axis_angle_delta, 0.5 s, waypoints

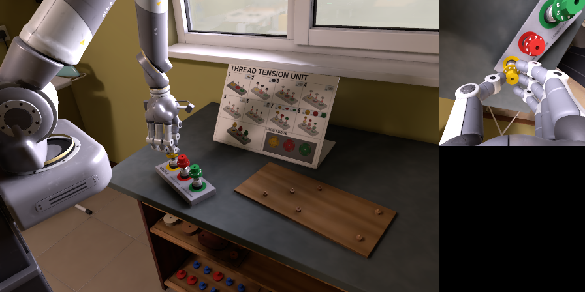R 438 148 870, 0 0 -100, -90 -44 0, 21, tips 0 -23 175, 30 15 177, 0 22 178, -30 15 176. Camera -31 -678 1406, 54 66 -51, 74 -67 -9

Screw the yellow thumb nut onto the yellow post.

position: 0.0 0.1 -0.4; rotation: -0.01 0.00 -1.00 33.9; gripper: 0.6; thumb: 0.0 0.5 -0.1; index: 0.0 0.1 0.1; middle: 0.0 -0.8 -0.2; ring: 0.0 0.1 0.1
